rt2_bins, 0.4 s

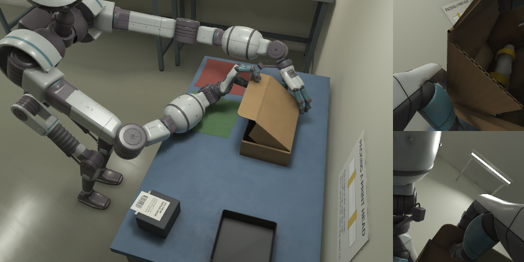R 924 125 1067, 100 -3 8, -8 0 100, 2, tips 22 31 154, 29 52 139, 7 54 137. L 1089 174 916, 26 -17 -95, -67 68 -30, 105, tips 21 5 154, 30 -121 154, 6 -121 154. Base. Camera 998 -1006 1939, -20 65 -74, 96 29 0

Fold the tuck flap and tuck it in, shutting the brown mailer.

0 132 128 124 129 134 128 254 128 129 128 127 122 121 130 121 119 128 128 128 128 128 128 33 128 128 128 128 128 128 128 128 128 128 128 128
